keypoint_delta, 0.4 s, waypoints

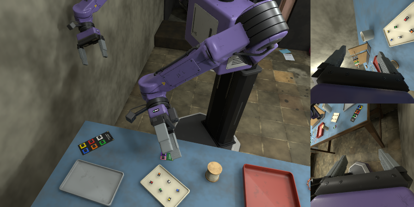R -262 550 855, 27 66 -70, -91 42 5, 94. L 47 521 356, 26 32 -91, 30 87 39, 94. Camera 675, 0 69 72, 100 -1 0

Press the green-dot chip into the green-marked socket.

R500500500501499500501499500 L476491476389585622506649533
